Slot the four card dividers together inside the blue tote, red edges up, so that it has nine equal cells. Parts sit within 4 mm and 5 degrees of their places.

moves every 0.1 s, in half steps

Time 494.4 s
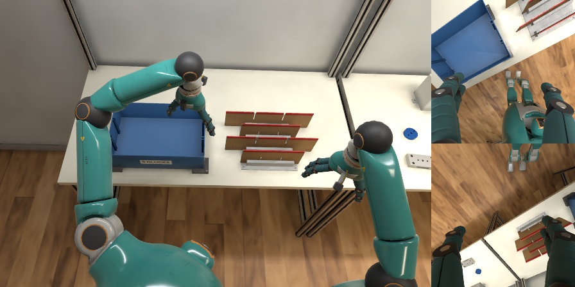C559 R585695336500600499415500553126t500425646i512574647m488574647e593671270 L489703391499600501585501447126t500575645i512426647m488426647e423678379

B509507517
B517513532
B525518545
L497504509 B530523556
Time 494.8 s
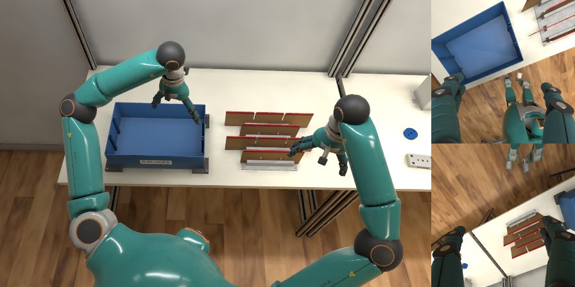C559 R576695358500600499410500543126t500425646i512574647m488574647e592671289 L475703402499600501590501456126t500575645i512426647m488426647e413678382

B534526564
B537529570
B538530572
B537530572
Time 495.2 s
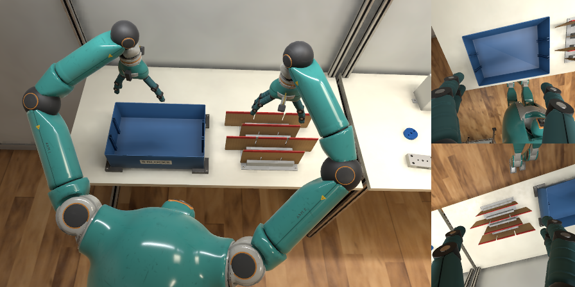C559 R551695398500600499403501523126t500425646i512574647m488574647e581671333 L442704420499600500597501476126t500575645i512426647m488426647e387678387

B535528568
B532525561
B527521552
B521516541
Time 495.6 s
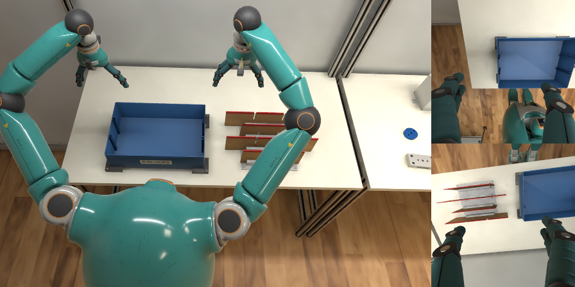C559 R523695427501600499400501506126t500425646i512574647m488574647e564671370 L412704429499600500600501494126t500575645i512426647m488426647e362678386

B515511528
B507505514
hold
hold
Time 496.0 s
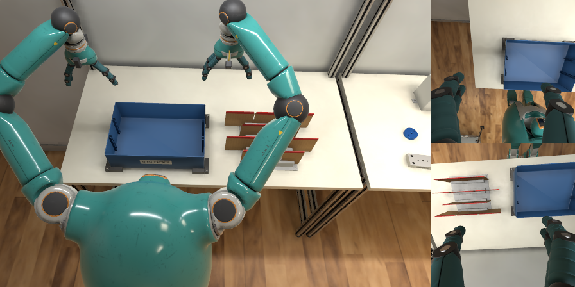C559 R517695432501600499400501502126t500425646i512574647m488574647e557671379 L406703430499600500600501498126t500575645i512426647m488426647e356678385

hold
hold
hold
hold
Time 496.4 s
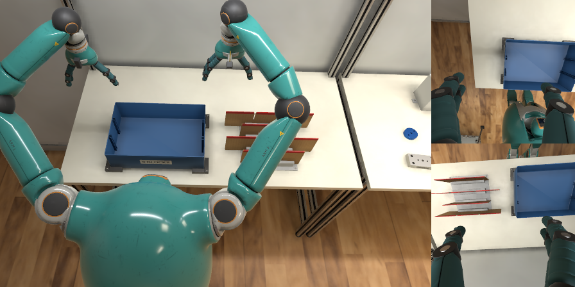C559 R517695432501600499400501502126t500425646i512574647m488574647e558671379 L406704430499600500600501498126t500575645i512426647m488426647e356678385

hold
R512510495500490500500t500501500i500499500m500499500e511500491 L499504494500490498500e491492491
R521522492500480500500t500510500i500490500m500490500e524500481 L495508490498478498500e488486479
R527530489498474502500t500512500i500488500m500488500e529502475 L493510487498470496500e484484480
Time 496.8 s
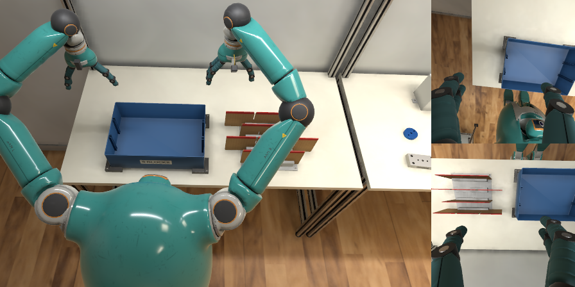C559 R520698430500600499400500492120t500431646i512568647m488568647e560671377 L406705428500600499600500509126t500575645i512426647m488426647e355677383

R531532489498472502500t500511500i500489500m500489500e531504474 L492512485498466496500e481488476
R533534488498470502500t500508499i500490499m500490499e532512478 L492514485498466496500e480494478
R533532488498470502500t500506500i500489500m500489500 L492512485498466496500
R533534488498470500500t500506500i500489500m500489500 L492514485498464496500
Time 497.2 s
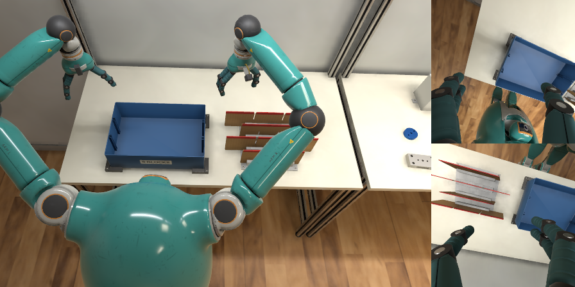C559 R527706428499600497405498470096t500441646i512554647m488554647e567673372 L404708425503600498594498534126t500575645i512426647m488426647e351675379

R533532488500468500500t500506500i500488500m500488500 L492512485497466494500
R533534488500468502500t500507500i500489500m500489500 L492512485497466494500
R533534488498470502500t500508500i500489500m500489500 L490512483496466496500
R533534486498470500500t500508500i500488500m500488500 L492512483496466496500
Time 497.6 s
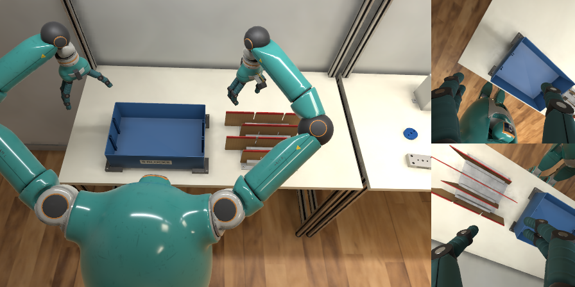C559 R535713425499600496415497448075t500450646i512541647m488541647e574678368 L402710421507600497582496558126t500575645i512426647m488426647e346677375

R533534488498470500500t500509500i500488500m500488500 L492512485498466496500
R531532489498470502500t500509500i500488500m500488500 L492512485498464496500
R531532489498470502500t500509500i500488500m500488500 L492512485498464496500
R533534488498470502500t500511500i500488500m500488500 L492514485498466496500
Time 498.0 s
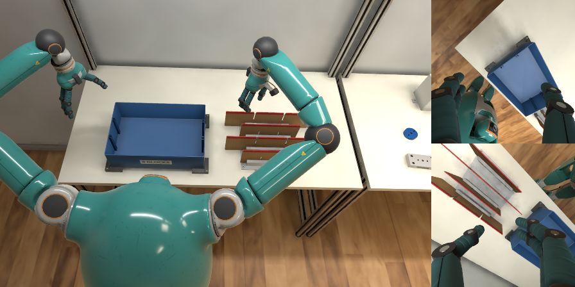C559 R542721422498600495429495430050t500460646i512527647m488527647e579682364 L401713418510599498563495578126t500575645i512426647m488426647e342678371

R533534486498470500500t500512500i500494500m500494500 L492514485498466496500
R533534488498470500500t500512500i500495500m500495500 L492512483496466496500
R533532488500470502500t500513500 L492512483496466496500
R533534488500470502500t500503499i500496499m500496499 L490512485498466496500e483500474
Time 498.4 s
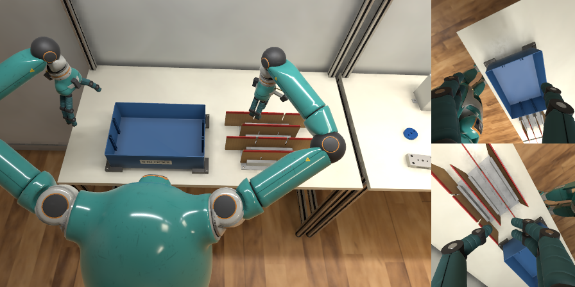C559 R549728420498600494447494415029t500475646i512521647m488521647e583686359 L399716415514599499540495591126t500575645i512426647m488426647e338679367

R533534486498470500500t500510496i500490497m500490497 L492512485498466496500
R533534488498470500500t500503499i500498499m500498499 L492512485498466496500
R531534489498470502500t500510497i500494498m500494498 L492514485498466496500
R531532489498470502500t500499502i500504502m500504502 L492512485498466496500
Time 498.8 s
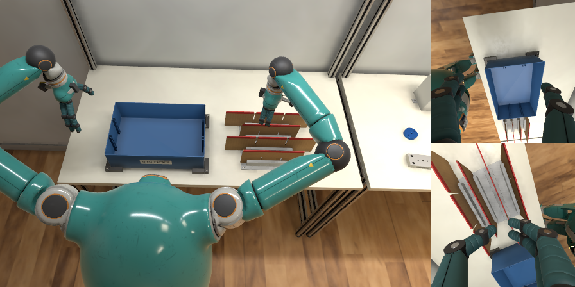C559 R556736417499600492468492406017t500482643i512515645m488515645e587689355 L397719411516599502515496599126t500575645i512426647m488426647e334680361

R533532488500470500500t500501500i500500501m500500501 L492512483498466496500
R533534488500470500500t500497502i500505501m500505501 L492514483498466496500
R531534487498470502500 L492514485495466494500
R527528489498474502500 L492512485495464494500
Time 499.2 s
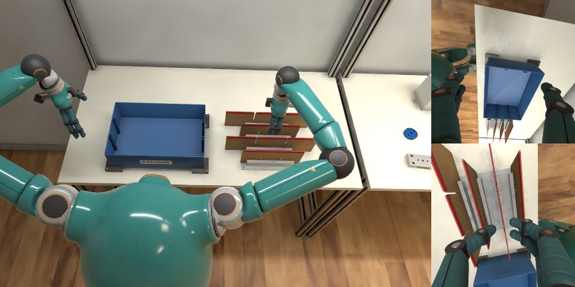C559 R563743414499600490491490401023t500479645i512519646m488519646e589691350 L396721408519598504488498599126t500575645i512426647m488426647e331682356

R523522491500480500500 L492512485498466496500
R512512497500488500500 L493510487498472498500
R504504500 L495508488498476498500
L497506494
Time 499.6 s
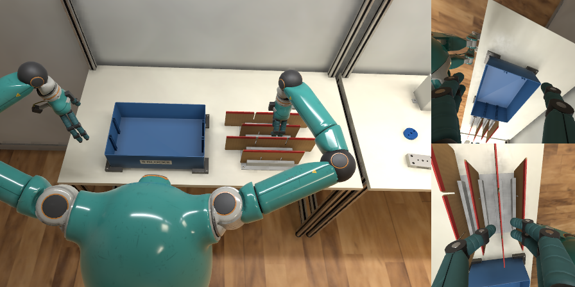C559 R565745413500600490498490400024t500479645i512520646m488520646e590692348 L394723405519598507468500595126t500575645i512426647m488426647e329684352

R500500500
L500500500500500500500
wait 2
R500518500
R502538502
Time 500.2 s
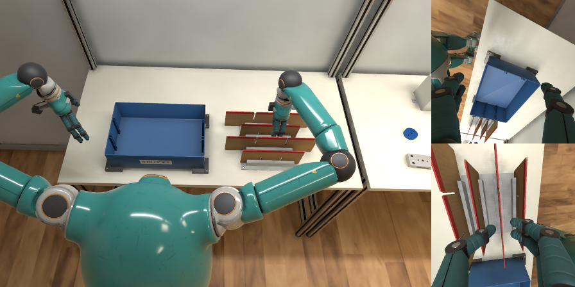C559 R565747413500600490498490400024t500479645i512520646m488520646e590692348 L394723405519598507468500595126t500575645i512426647m488426647e328684351

R502554502
R502560502t500504500i500497500m500497500
R502558502t500505500i500496500m500496500
R500550502
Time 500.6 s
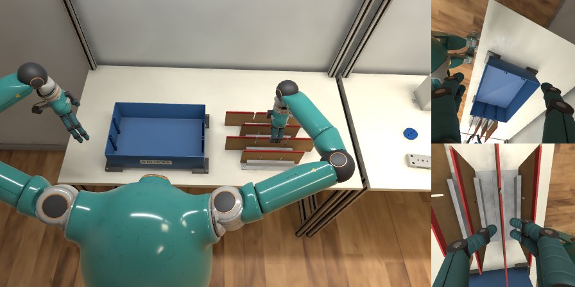C559 R566759414500600490498490401020t500482645i512518646m488518646e591694349 L394724405519598507468500595126t500575645i512426647m488426647e328684352

R500542500t500503500i500496500m500496500
R500536500t500503499i500499500m500499500e498502504
R500520500t500509497i500494498m500494498e498496502
Rt500502500i500499500m500499500
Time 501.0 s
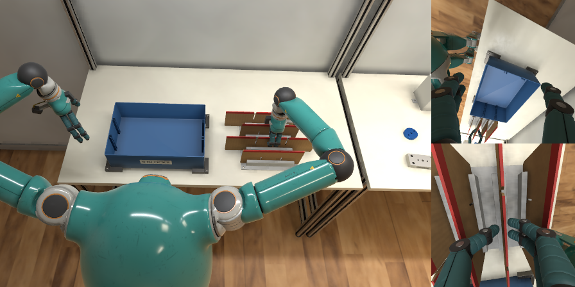C559 R566767414500600490498490401011t500486644i512515646m488515646e591695350 L394724405519598507468500595126t500575645i512426647m488426647e328684352

R500500500t500506498i500495499m500495499
Rt500499501i500501501m500501501
R500500500t500507497i500494498m500494498
Rt500501502i500498501m500498501
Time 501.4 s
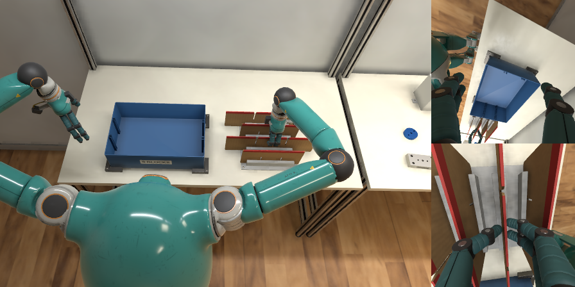C559 R566767414500600490498490400005t500490644i512512645m488512645e591695350 L394724405519598507468500595126t500575645i512426647m488426647e328684352

hold
Rt500497502i500502501m500502501
Rt500509496i500492497m500492497
Rt500519490i500485494m500485494
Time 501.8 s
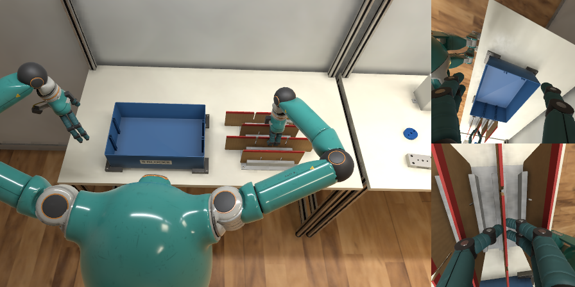C559 R566766414500600490498490400000t500493644i512509645m488509645e591695350 L394724405519598507468500595126t500575645i512426647m488426647e328684352

Rt500523487i500481492m500481492
Rt500521488i500483492m500483492
R500498500m500483492
R500492500
R500476500
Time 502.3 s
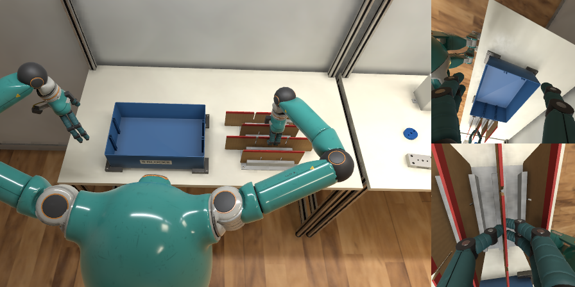C559 R566766414500600490498490400000t500494644i512508645m488508646e591695350 L394724405519598507468500595126t500575645i512426647m488426647e328684352

R500458500
R500434500
R500416500
R500404500
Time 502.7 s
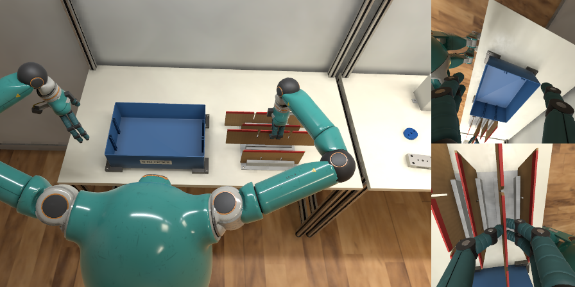C559 R566752414500600491498491400000t500494644i512508645m488508645e590693348 L394723405519598507468500595126t500575645i512426647m488426647e328684351

R500404498
R500422498
R500446500
R500472500
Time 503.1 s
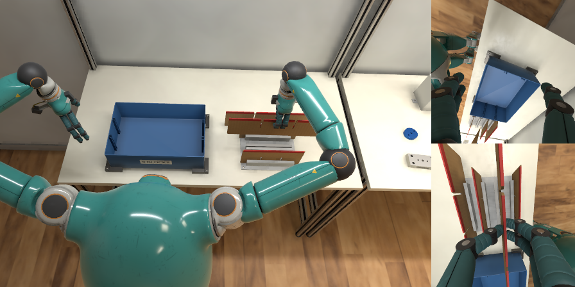C559 R566735413500600491498491400000t500494644i512508645m488508645e589690349 L394724405519598507468500595126t500575645i512426647m488426647e328684351

hold
hold
R500500500
R496500500
R478500500
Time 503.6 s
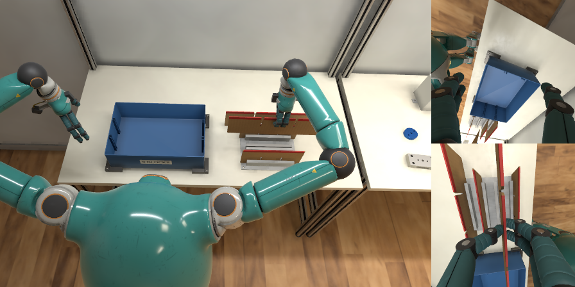C559 R566734414500600490498490400000t500494644i512508645m488508645e589690349 L394724405519598507468500595126t500575645i512426647m488426647e328684352

R456500501
R430500500e488490521
R407500500e481484532
R397500499
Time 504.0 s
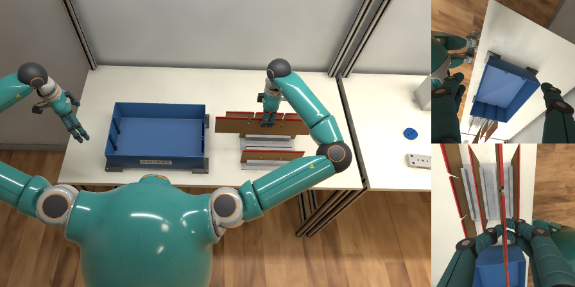C559 R551734414500600490498490400000t500494644i512508645m488508645e587688354 L394724405519598507468500595126t500575645i512426647m488426647e328684352

R397500499498500502500
R397500499
R397500499
R397500499500500502500
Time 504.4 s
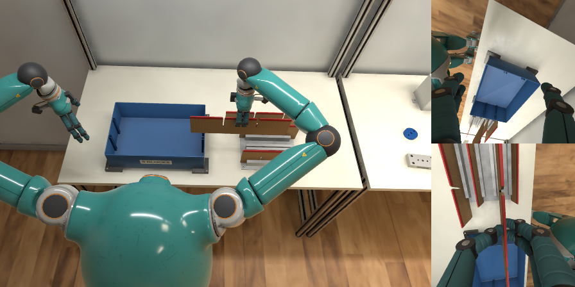C559 R528734413500599490498490401000t500494644i512508645m488508645e580686366 L394723405519598507468500595126t500575645i512426647m488426647e328684352

R396500501e455486553
R396500501500500504500e449482552
R397500499
R397500499
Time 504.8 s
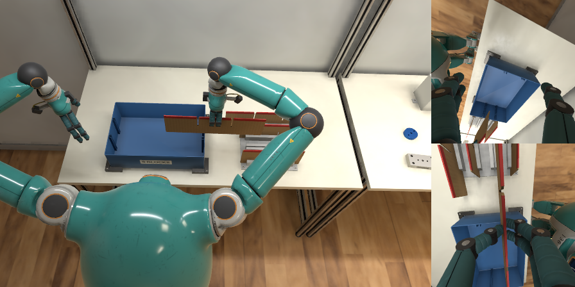C559 R505734413498599490498490401000t500494644i512508645m488508645e569682377 L394724405519598507468500595126t500575645i512426647m488426647e328684352

R397500499
R397500499500500502500
R397500499
R398500501498500504500e418486539
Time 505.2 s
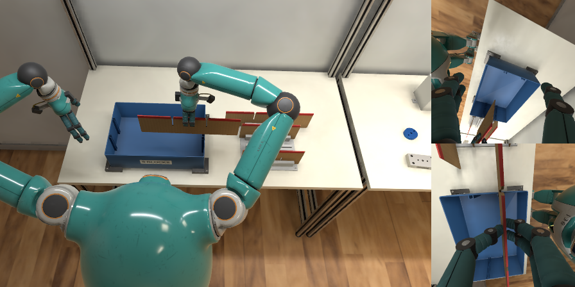C559 R483734413498599490498490401000t500494644i512508645m488508645e552680389 L394723405519598507468500595126t500575645i512426647m488426647e328684352

R398500501
R399502499
R405506498
R426508500
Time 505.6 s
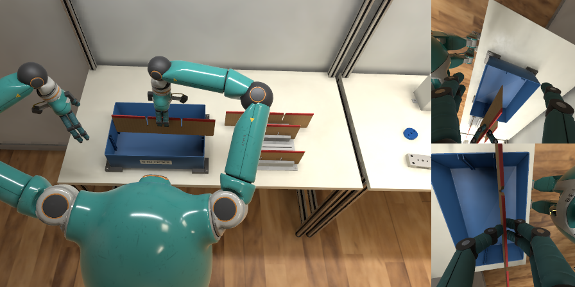C559 R461735413497599489498489401000t500494644i512508645m488508645e534678395 L394724405519598507468500595126t500575645i512426647m488426647e328684352

R450512499
R478510500
R496506500
R500504500
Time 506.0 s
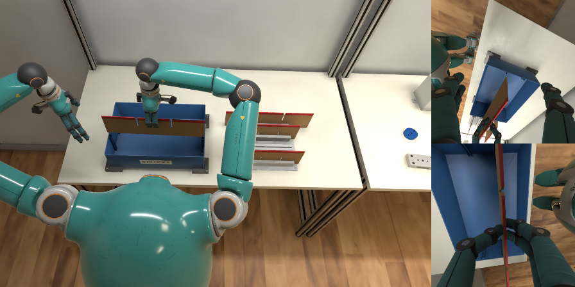C559 R454737413496599489498489401000t500494644i512508645m488508645e528679397 L394723405519598507468500595126t500575645i512426647m488426647e328684352

hold
hold
hold
hold
R500508498
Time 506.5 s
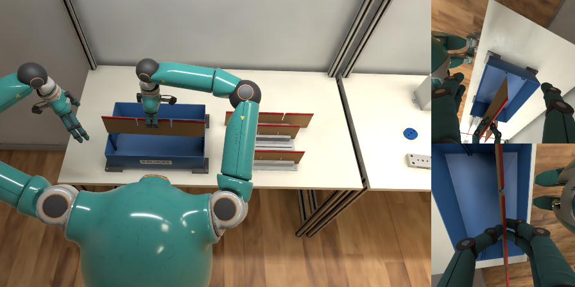C559 R454737413496599490498489401000t500494644i512508645m488508645e528679397 L394723405519598507468500595126t500575645i512426647m488426647e328684352

R498516498
R498520500
R498518500
R502514500
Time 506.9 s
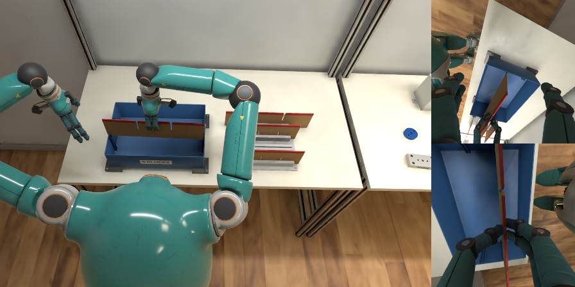C559 R453741413496599490498489401000t500494644i512508645m488508645e528681398 L394724405519598507468500595126t500575645i512426647m488426647e328684352

R504512500500500498500
R502512500500500496500
R498512500500500496500
R496514500500500496500
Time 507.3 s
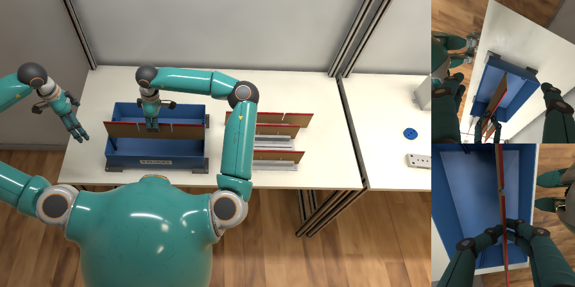C559 R454744413499599489498489401000t500494644i512508645m488508645e527682399 L394723405519598507468500595126t500575645i512426647m488426647e328684352

R496518500
R498524500
R500530500
R500534500
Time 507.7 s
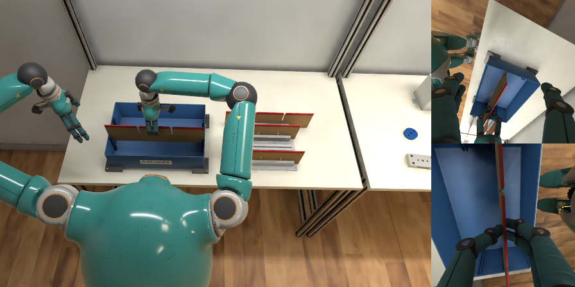C559 R453750412499599489498489401000t500494644i512508645m488508645e526684400 L394723405519598507468500595126t500575645i512426647m488426647e328684352

R500538500
R498540502
R500538500
R500538500
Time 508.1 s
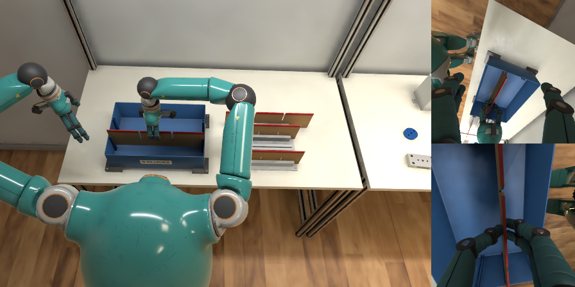C559 R453758413499599489498489401000t500494644i512508645m488508645e526688401 L394724405519598507468500595126t500575645i512426647m488426647e328684352

R500538500
R500534500
R500530500
R500524500
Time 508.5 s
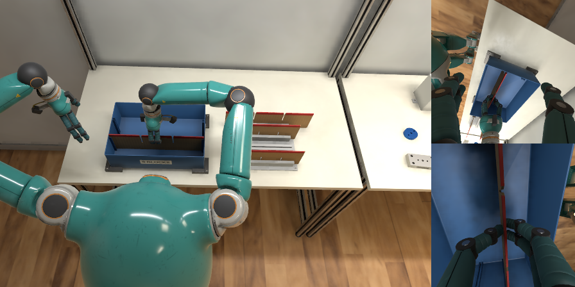C559 R453765412500599489498489401000t500494644i512508645m488508645e525692403 L394723405519598507468500595126t500575645i512426647m488426647e328684352

R500518500
R500510500
R500504500
Rt500519489i500483491m500482491
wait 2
Rt500510495i500491496m500491496
R500500500t500501500i500500501m500500501
Rt500499500i500501500m500502500
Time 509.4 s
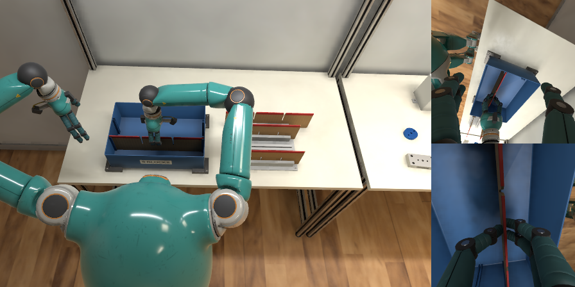C559 R453767412499599489498489401000t500493645i512509646m488509646e525693403 L394724405519598507468500595126t500575645i512426647m488426647e328684352

R500496500t500498500i500503500m500503500
R500480500t500496499i500503499m500503499
R500456500t500490500i500508500m500508500e501470490
R500430500t500489501i500509501m500508501
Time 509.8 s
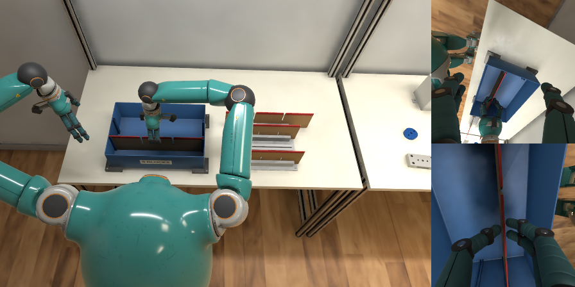C559 R453760413499599489498489401011t500486644i512514646m488514646e525690402 L394723405519598507468500595126t500575645i512426647m488426647e328684352

R506414501t500491501m500507501
R535428508
R568448519m500502500
R589474525
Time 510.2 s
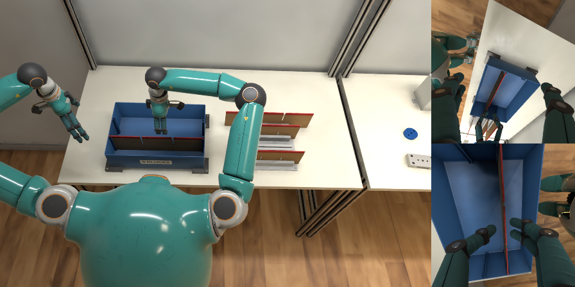C559 R463746415499599490498490401023t500480645i512519647m488519647e532683398 L394724405520598507468500595126t500575645i512426647m488426647e328684352

R599494526
R601502527500500498500
R602502527
R600502528
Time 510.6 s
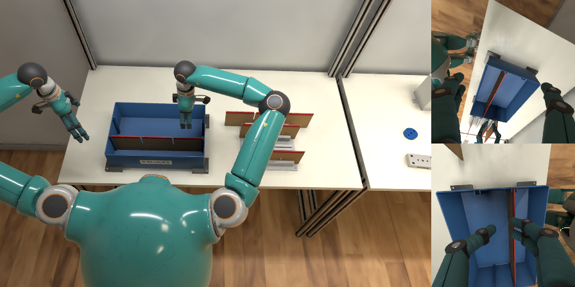C559 R485746421500599489498489401023t500479645i512519647m488520646e550685393 L394724405520598507468500595126t500575645i512426647m488426647e328684351

R601502527e565506465
R601502527e558504464
R600502528502500500500
R600504528
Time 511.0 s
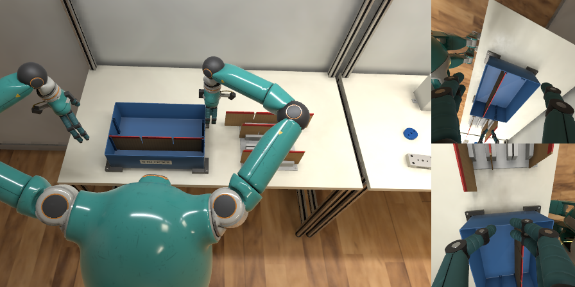C559 R508747427499599490498490401023t500479645i512519647m488520646e563687385 L394724405520598507468500595126t500575645i512426647m488426647e328684351

R601502527
R601502527
R600500528
R600500528
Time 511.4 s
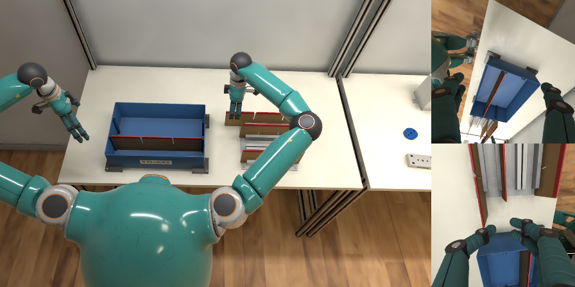C559 R530747433499599490498490401023t500479645i512519647m488520646e572690378 L394723405520598507468500595126t500575645i512426647m488426647e328684351

R601502527e522504478
R601502527502500498500
R600500528
R598502528
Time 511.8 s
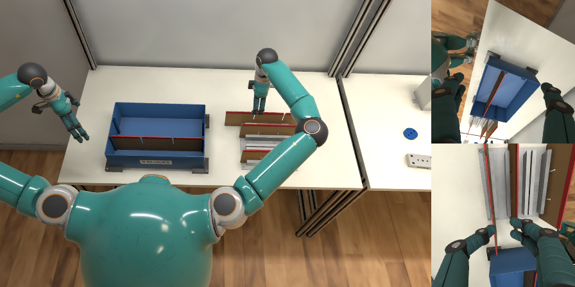C559 R552747439500600490498490401023t500479645i512519647m488520646e576692374 L394723405519598507468500595126t500575645i512426647m488426647e328684351

R593502526
R575502520
R552502513
R525500505
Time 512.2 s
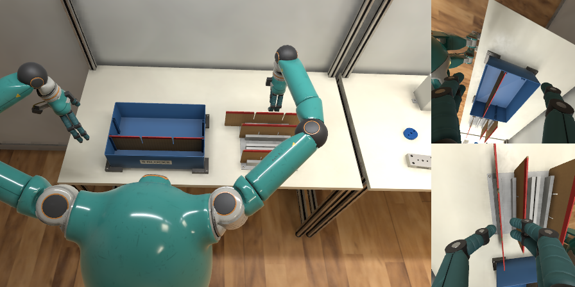C559 R567748443500600490498490401023t500479645i512519647m488520646e577694375 L394723405519598507468500595126t500575645i512426647m488426647e328684351

hold
hold
hold
hold
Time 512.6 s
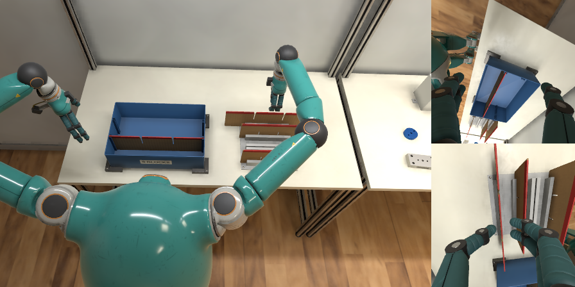C559 R567748443500600490498490400023t500479645i512519647m488520646e577694375 L394723405519598507468500595126t500575645i512426647m488426647e328684351

R498516502
R498534504
R498548504
R498552502t500503500i500496500m500496500
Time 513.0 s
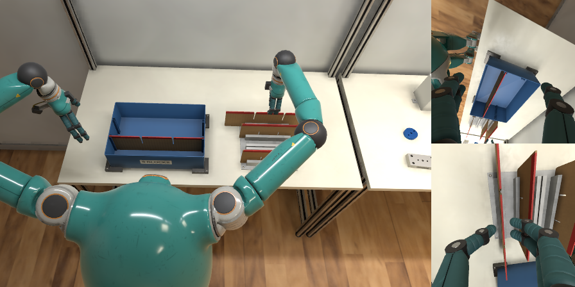C559 R566755444500600490498490401023t500479645i512519647m488520646e577696375 L394724405519598507468500595126t500575645i512426647m488426647e328684352

R498552500t500504500i500495500m500495500
R498548500i500495500
R500540502t500501500i500498500m500499500e500510504
R500532502t500508497i500493498m500494498e498504504
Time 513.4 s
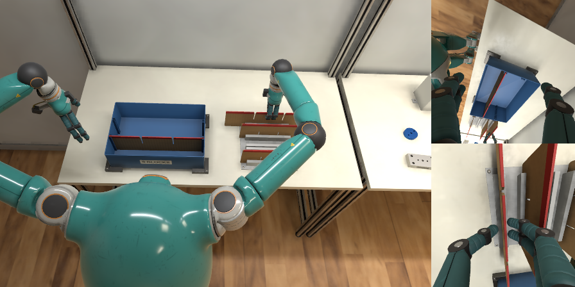C559 R566765444500600490498490401015t500483645i512515647m488515646e578699376 L394724405519598507468500595126t500575645i512426647m488426647e328684352

R498516500t500502500i500498500m500498500
Rt500507498i500494498m500494498
Rt500498502i500502501m500501501
Rt500501502i500498501m500498501
